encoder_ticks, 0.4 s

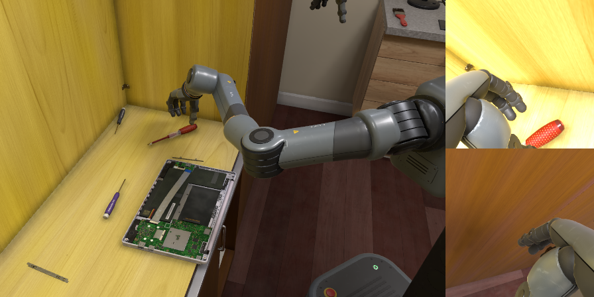R joints 106 44 -56 84 -105 100 -120, 533 33 1158, 0 0 -100, 100 0 0, 96, tips 17 -13 122, 29 106 124, 6 107 125, -18 107 121. L joints 34 74 -37 90 59 -53 33, 659 447 833, 2 1 -100, -99 -11 -2, 46, tips 17 -15 124, 26 -78 125, 6 -78 125, -15 -78 121. Torso joints 543. Camera -317 909 1582, 66 -41 -63, -50 -87 4
3249,2547,1416,3002,857,3182,679,96,17,-13,122,29,106,124,6,107,125,-18,107,121,2436,2886,1629,3075,2722,1445,2419,46,17,-15,124,26,-78,125,6,-78,125,-15,-78,121,543

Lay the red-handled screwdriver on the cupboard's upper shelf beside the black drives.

3248,2546,1416,3002,857,3182,679,96,17,-13,122,29,106,124,6,107,125,-18,107,121,2440,2886,1610,3071,2722,1462,2420,44,17,-18,124,26,-77,125,6,-76,125,-15,-75,121,544
